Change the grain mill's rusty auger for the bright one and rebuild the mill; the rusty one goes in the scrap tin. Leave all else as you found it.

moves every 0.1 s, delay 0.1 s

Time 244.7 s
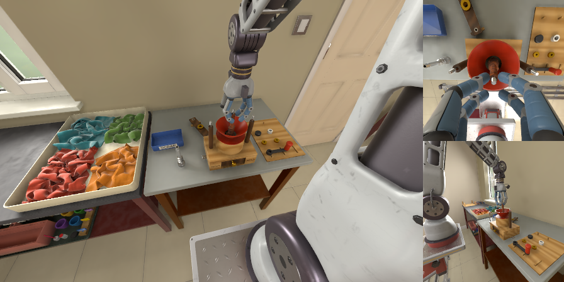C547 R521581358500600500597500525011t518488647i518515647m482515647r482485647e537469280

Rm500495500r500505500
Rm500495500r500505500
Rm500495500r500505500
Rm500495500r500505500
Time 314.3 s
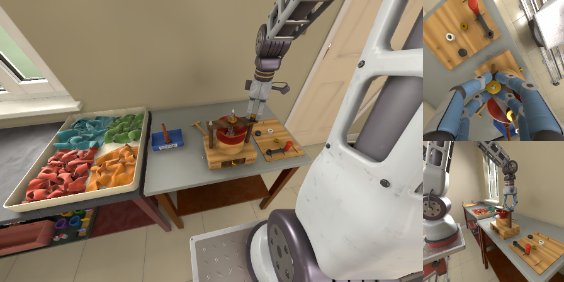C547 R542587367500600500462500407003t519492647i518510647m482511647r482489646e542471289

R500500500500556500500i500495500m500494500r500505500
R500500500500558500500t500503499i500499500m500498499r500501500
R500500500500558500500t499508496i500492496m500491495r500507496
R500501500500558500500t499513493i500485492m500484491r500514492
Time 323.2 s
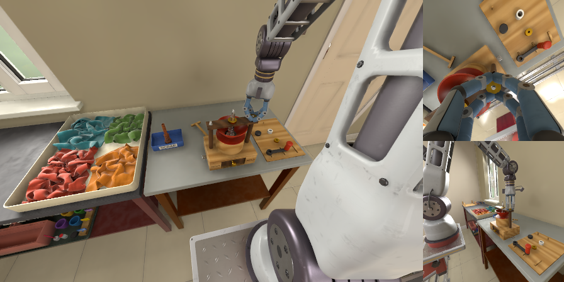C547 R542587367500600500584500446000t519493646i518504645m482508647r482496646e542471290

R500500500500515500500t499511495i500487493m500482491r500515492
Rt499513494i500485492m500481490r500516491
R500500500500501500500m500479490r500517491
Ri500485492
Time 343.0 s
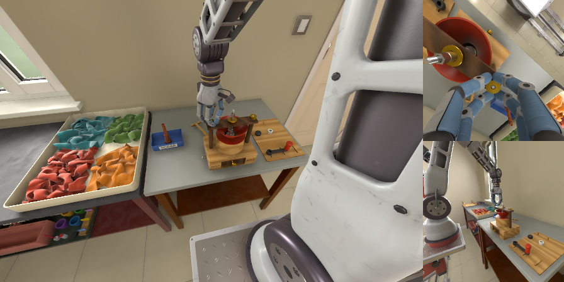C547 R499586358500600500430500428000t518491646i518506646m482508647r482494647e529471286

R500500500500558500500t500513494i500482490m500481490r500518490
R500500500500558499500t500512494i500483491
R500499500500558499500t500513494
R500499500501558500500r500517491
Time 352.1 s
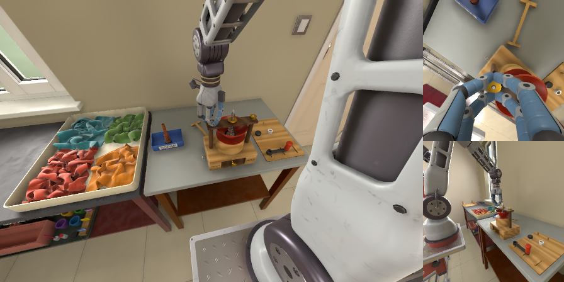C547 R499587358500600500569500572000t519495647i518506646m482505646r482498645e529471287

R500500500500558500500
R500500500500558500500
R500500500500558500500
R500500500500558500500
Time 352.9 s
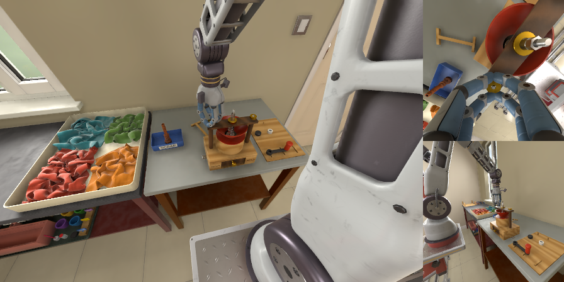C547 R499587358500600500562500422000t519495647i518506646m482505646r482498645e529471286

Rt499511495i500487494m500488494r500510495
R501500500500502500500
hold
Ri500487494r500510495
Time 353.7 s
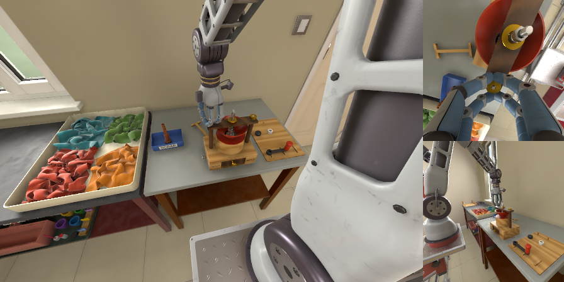C547 R499587358500600500558500418000t519493646i518507646m482506645r482496644e529471286

R500499500499466500500t500491500i500510501m500511501r500487502
R500499500499452500500t500496501i500504501m500504501r500495502
R500499500500444500500t500500501i500501500r500499500
R500499500500442500500t500501500i500499500m500499500
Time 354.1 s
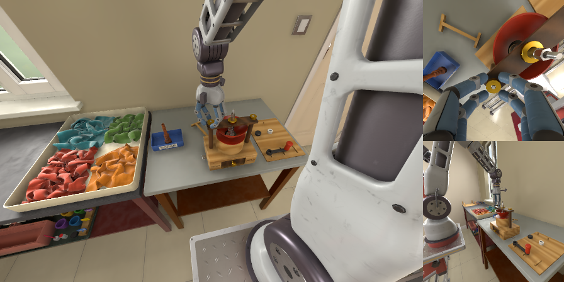C547 R499587358500600500592500460018t518483647i518517647m482517647r482483647e529471287

R500499500500442500500r500502500
R500499500500442500500r500501500
R500499500500442500500
R500500500499442500500
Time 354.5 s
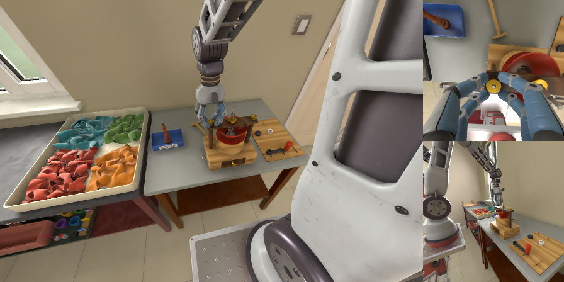C547 R499586358500600500591500541016t518484646i518516647m482516647r482484647e529471286

R500500500499442500500
R500500500500442500500
R500500500500442501500
R500500500499442500500
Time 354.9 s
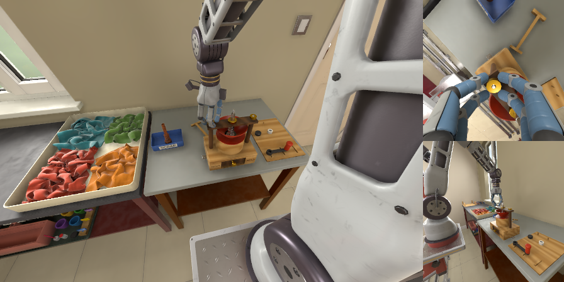C547 R499586358500600500531500595016t518484646i518516647m482516647r482484647e529471286

R501500501499442500500
R500500500500442500500
R500500500500442500500
R500500500500442500500
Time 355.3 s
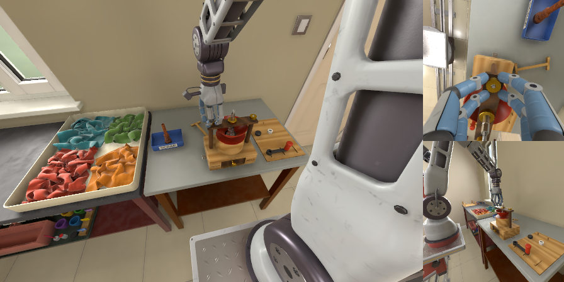C547 R499586358500600500441500581016t518484646i518516647m482516647r482484647e529471286

R500500500500442500500
R500500500500442500500
R500500500499442500500
R500500500499442500500
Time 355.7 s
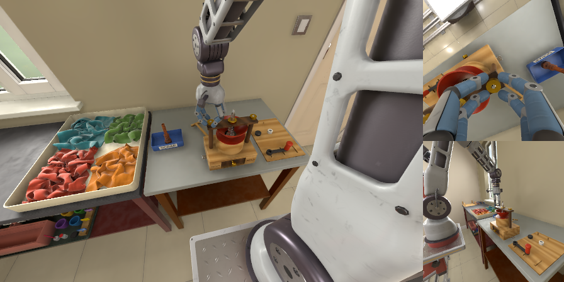C547 R499586358500600500402500521016t518484646i518516647m482516647r482484647e529471286

R500500500500442500500
R500500500500442500500
R500500500500443500500
R500501500500443500500
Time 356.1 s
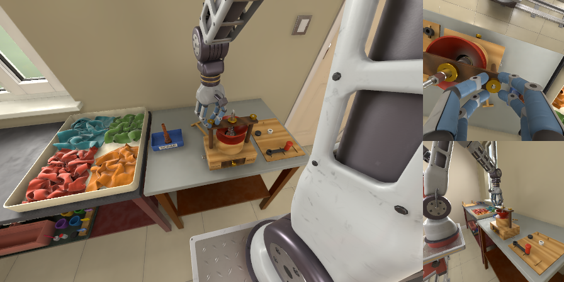C547 R499586358500600500425500434016t518484646i518516647m482516647r482484647e529471286

R500501500500442500500
R500501500500442500500
R500501500500445500500
R500501500500452500500
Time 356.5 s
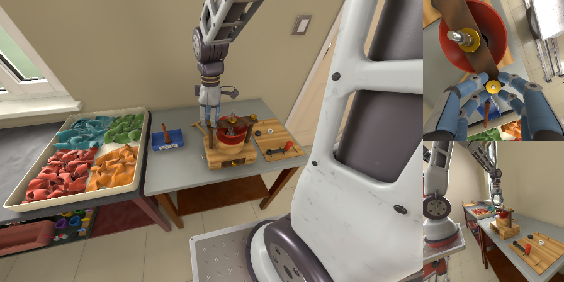C547 R499587358500600500497500400016t518484646i518516647m482516647r482484647e529471286

R500500500500470500500
R500500500
hold
hold
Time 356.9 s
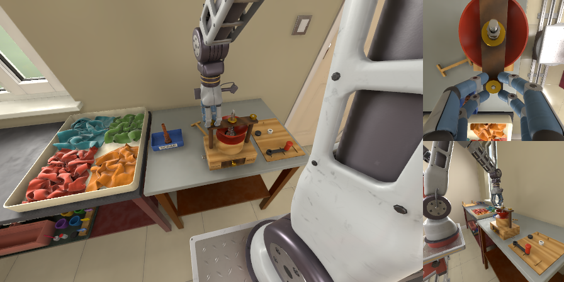C547 R499587358500600500523500403016t518484646i518516647m482516647r482484647e529471286

R500500500500502500500t500503500i500497500m500497500r500503500
R500500500500505500500t500504500i500495500m500495500r500505500
R500500500500511500500t500504500i500495500r500505500
R500500500500518500500t500504500i500495500m500495500r500505500
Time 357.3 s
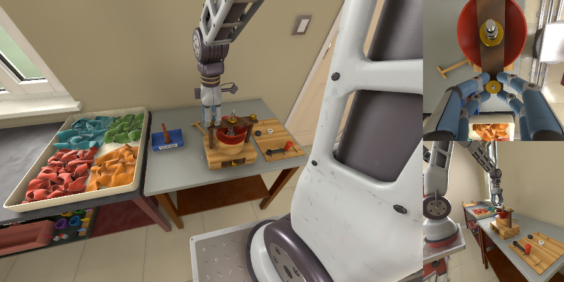C547 R499587358500600500516500401008t518488646i518512647m482512647r482488647e529471286

R500500500500534500500t500504500i500495500m500495500r500505500
R500500500500549500500t500504500i500495500m500495500r500505500
R500500500500556500500t500504500i500495500m500495500r500505500
R500500500500558500500t500502500m500498500
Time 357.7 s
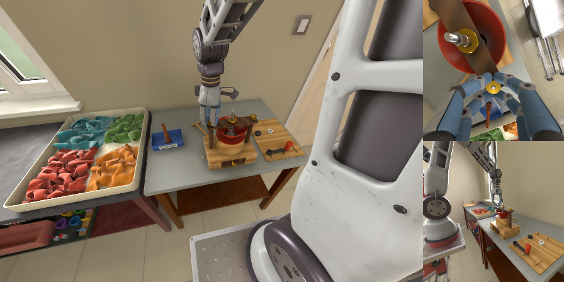C547 R499587358500600500455500411000t518492647i518507647m482508647r482493647e529471286

R500500500500558500500t500504498i500493497m500492496r500507497
R500501500500558500500t500509495i500486493m500484492r500514493
R500501500500558500500t500513493i500481489m500479488r500519489
R500500500500558500500
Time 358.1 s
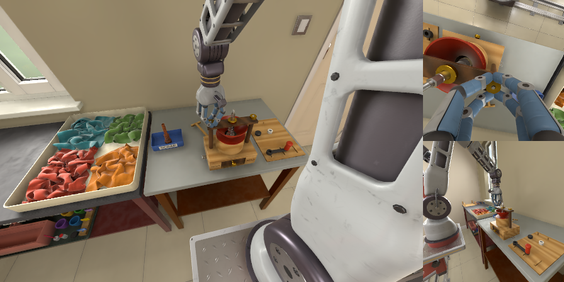C547 R499587358500600500404500473000t518493646i518505646m482506646r482495646e529471287

R500500500500558500500t500513494i500482490m500480490r500519490
R500499500500558500500
R500499500500558500500
R500500500500558500500
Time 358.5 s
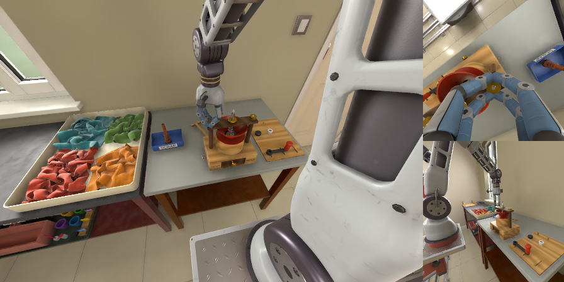C547 R499587358500600500410500544000t519493646i518504646m482506646r482495646e529471287

R500500500500558500500
R500500500500558500500
R500500500500558500500
R500500500501558500500
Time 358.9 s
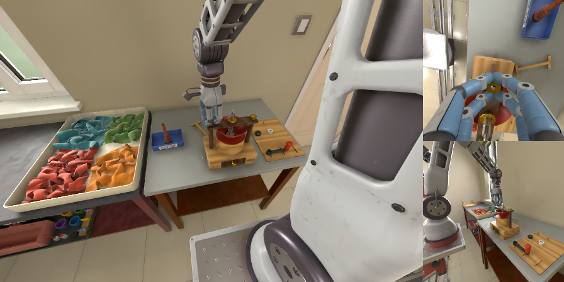C547 R499587358500600500472500596000t519493646i518504646m482506646r482495646e529471287

R500500499501558500500
R500499499500558500500
R500500500500558500500
R500500500500558500500
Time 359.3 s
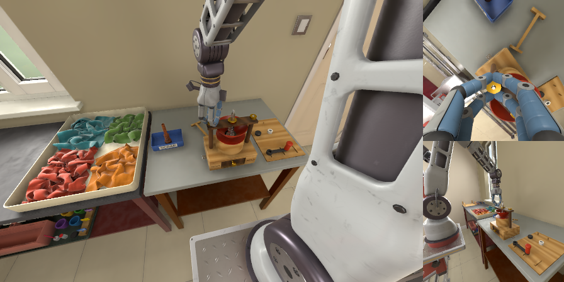C547 R499587358500600500552500585000t519494646i518504646m482506646r482496646e529471287

R500500500500558500500
R500500500500558500500
R500500500500558500500
R500500500500558500500
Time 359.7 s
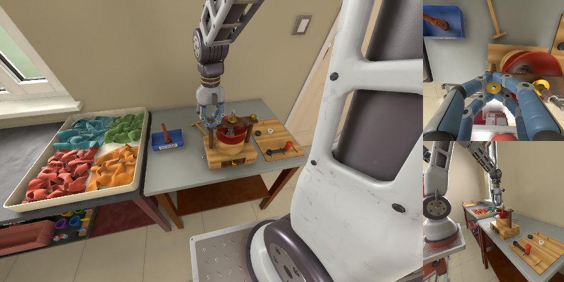C547 R499587358500600500600500508000t519494646i518504646m482506646r482496646e529471287

R500500500500559500500
R500500500500558499500
R500500500500554499500
R500500500500548500500
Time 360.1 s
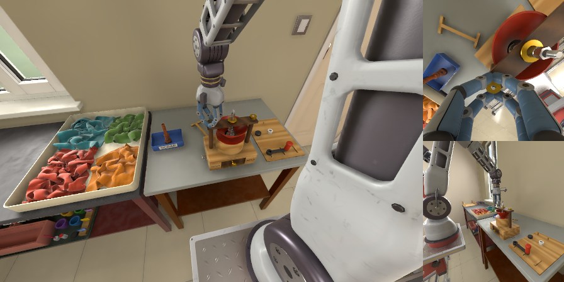C547 R499587358500600500580500440000t519493646i518504646m482506646r482495646e529471287

R500500500501530500500t500510495i500485492m500483491r500516492
R500500500500512500500t500508496i500488494m500486493r500513494
R500500500500502500500
hold
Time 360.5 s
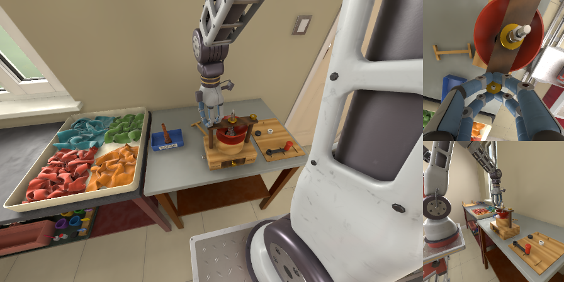C547 R499587358500600500553500415000t519493646i518504646m482506646r482495646e529471287

Rt500506497i500492496m500490495r500508495
R500500500500498500500t500501500i500499500m500497499r500501499
R500500500500495500500t500497500i500504500m500502500r500496500
R500500500500489500500t500494500i500507500m500506500r500493500
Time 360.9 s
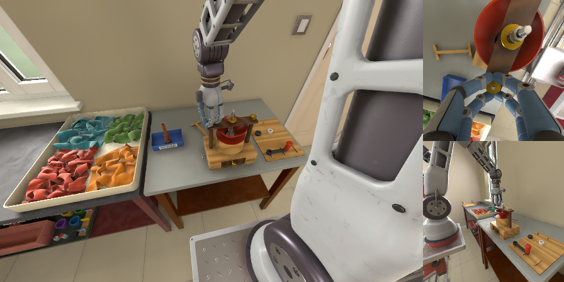C547 R499587358500600500555500417000t519492646i518505646m482507647r482494646e529471287

R500500500500481500500t500492500i500511500m500509500r500490500
R500499500500466500500i500511501m500509500r500490501
R500499500500452500500i500507501m500505501r500494501
R500499500500444500500i500502500m500501500r500499500
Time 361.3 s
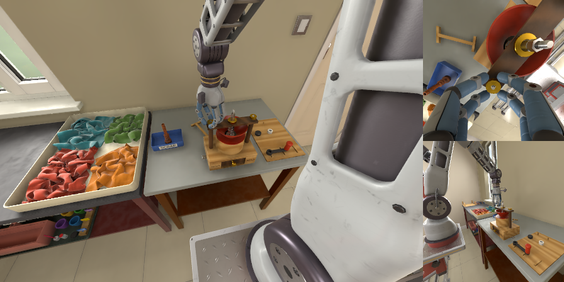C547 R499587358500600500582500443016t519484646i518516646m482515646r482484647e529471287

R500499500500442500500i500499500r500501500
R500499500500442500500
R500499500500442500500
R500499500500442500500
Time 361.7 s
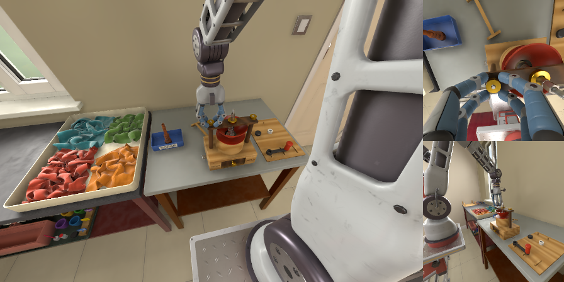C547 R499587358500600500595500532016t519484646i518516647m482516647r482484647e529471286

R500499500499442500500
R500500500499442500500
R500500500500442500500
R500500500500442500500
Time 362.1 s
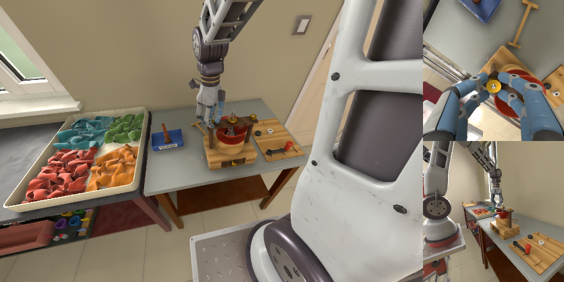C547 R499586358500600500540500592016t519484646i518516647m482516647r482484647e529471286

R500500500500442500500
R500500500500442500500
R500500500500443500500
R500500500499443500500
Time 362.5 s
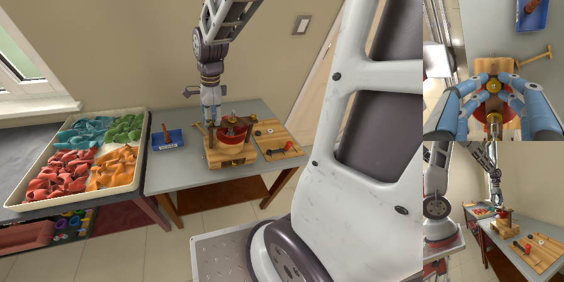C547 R499586358500600500469500595016t519484646i518516647m482516647r482484647e529471286

R500500500499442500500
R500500500500442500500
R500501500500442500500
R500501500500442500500
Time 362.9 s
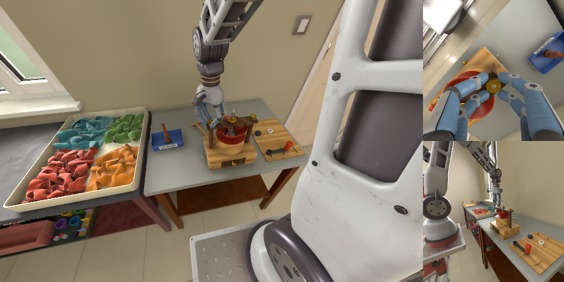C547 R499586358500600500409500541016t519484646i518516647m482516647r482484647e529471286

R500501500499442500500
R500501500500445500500
R500501501500451500500
R500500500500469500500
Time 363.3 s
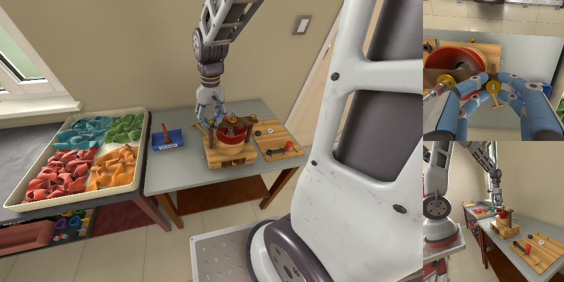C547 R499587358500600500410500456016t519484646i518516647m482516647r482484647e529471286

hold
R500500500500498500500
hold
hold
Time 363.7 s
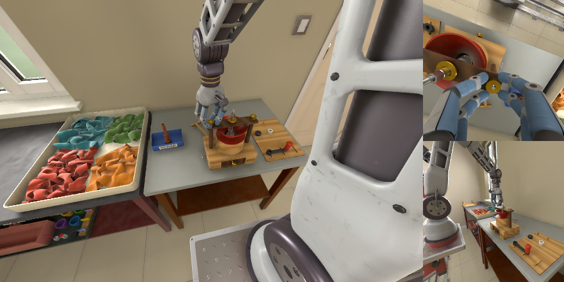C547 R499587358500600500416500446016t519484646i518516647m482516647r482484647e529471287

R500500500500502500500t500501500i500498500m500498500r500502500
R500500500500505500500t500504500i500495500m500495500r500505500
R500500500500511500500r500505500
R500500500500519500500t500504500i500495500m500495500r500505500
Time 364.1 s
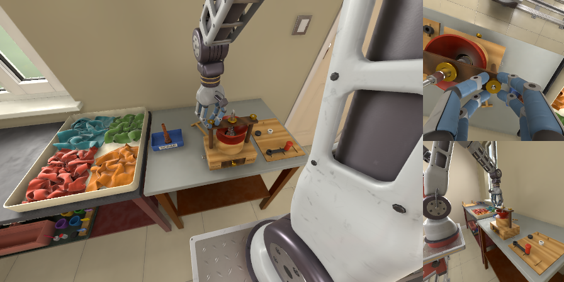C547 R499587358500600500413500450011t519486646i518513647m482513647r482487647e529471287

R500500500500534500500t500504500i500495500m500495500r500505500
R500500500500548500500t500504500i500495500m500495500r500505500
R500500500500556500500t500504500i500495500m500499500r500506500
R500500500500558500500t500505500i500501500r500500499
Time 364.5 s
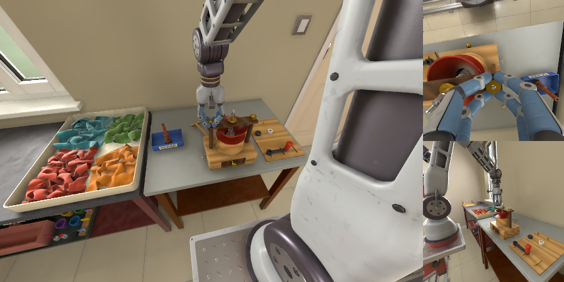C547 R499587358500600500400500502001t519491646i518508647m482508647r482493647e529471287

R500501500500558500500i500502500r500498500
R500501500500558500500t500504498i500492497m500491497r500508497
R500500500500558500500t499508495i500484493m500483493r500516493
R500500500500558500500t499512493i500479489m500479489r500521490
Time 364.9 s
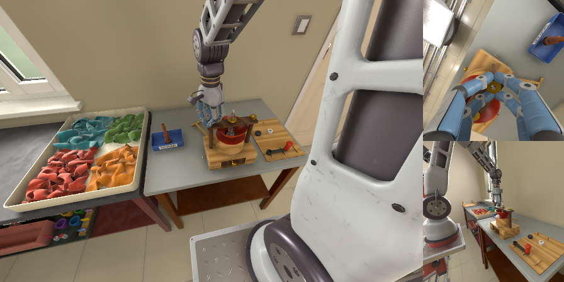C547 R499587358500600500435500576000t519493647i518507646m482508647r482495646e529471287

R500500500501558500500
R500500500501558500500i500481490m500479489r500519490
R500499500500558500500t500512494
R500499500500558500500
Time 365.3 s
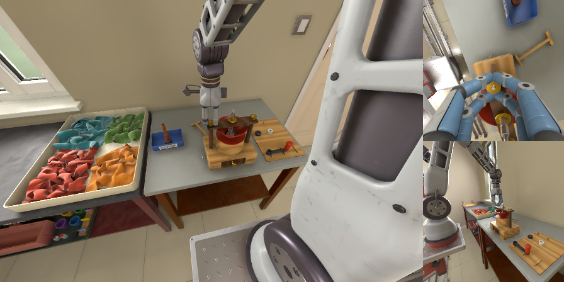C547 R499587358500600500522500597000t519493646i518504646m482507646r482496646e529471287

R500500500500558500500
R500500500500558500500
R500500500500558500500
R500500500500558500500
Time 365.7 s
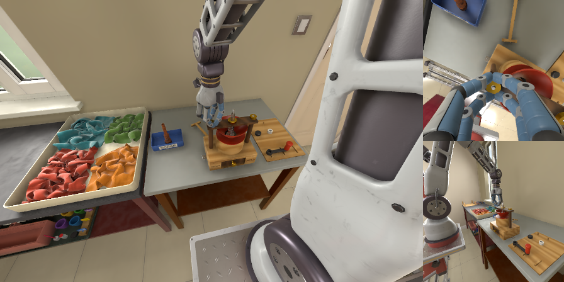C547 R499587358500600500582500558000t519493646i518504646m482507646r482496646e529471287

R500500500500558500500
R500500500500558500500
R500500500500558499500
R500500500500555499500
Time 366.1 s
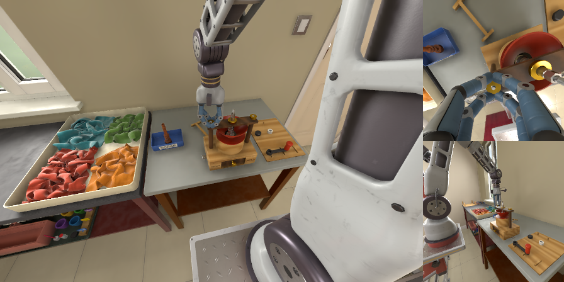C547 R499587358500600500598500478000t519493646i518504646m482507646r482496646e529471287

R500500500501539500500
R500499500501521500500
R500499500500508500500
hold
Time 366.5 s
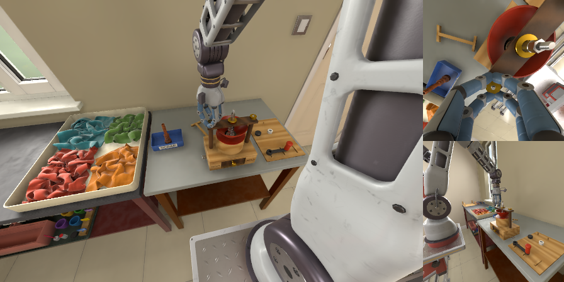C547 R499587358500600500577500436000t519493646i518504646m482507647r482496646e529471287

hold
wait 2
R499499500500501500500
hold
hold
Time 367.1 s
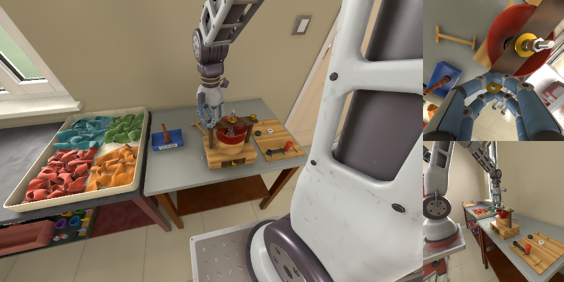C547 R499587358500600500576500435000t519493646i518504646m482507647r482497646e529471287

Ri500483491m500480490
R500500500t499507496i500490494m500486493r500511494
Rt499498499i500503499m500499498r500497499
Rt499491501i500512501m500508500r500488501
Rt500491501i500513502m500509500r500487501
Ri500514502r500487502
Ri500510501
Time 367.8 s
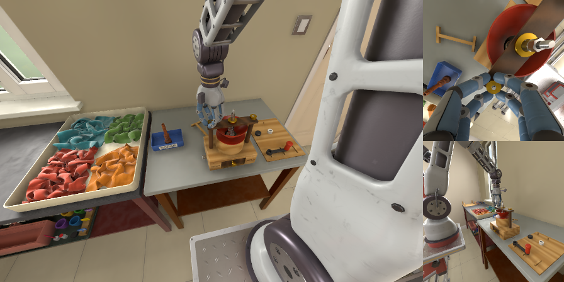C547 R499587358500600500576500435013t518484647i518514646m482514646r482486646e529471287

Ri500503500r500498500
Ri500499500
hold
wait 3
R500496500t500497500i500503500m500503500r500497500
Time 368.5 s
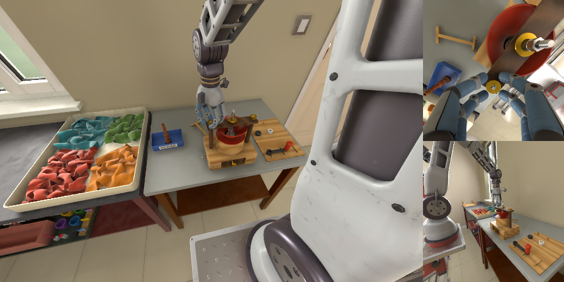C547 R499587358500600500576500435018t519483647i518517647m482517647r482483647e529471287

R500491500t500493500i500506500m500507500r500494500
R501483500500498500500t500490500i500510500m500510500r500491500
R502476501500497500500t500489500i500511500m500511500r500489500
R507469502500494500500t500491500i500510500m500510500r500490500
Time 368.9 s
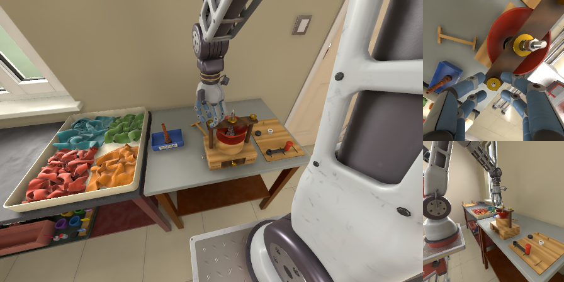C547 R499584358500600500576500436030t519477647i518522647m482522647r482478647e530471285

R513466505500491500500i500506500m500506500
R523470509500488500500r500497500
R531479514500487500500
R539491517500486500500
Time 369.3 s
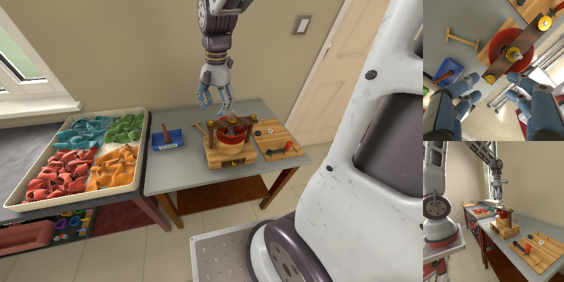C547 R504571360500600500584500445048t519468647i518532647m482531647r482468647e533469279

R545501519500486500500
R548511520500487499500
R548517521500488499500
R546522521500489499500
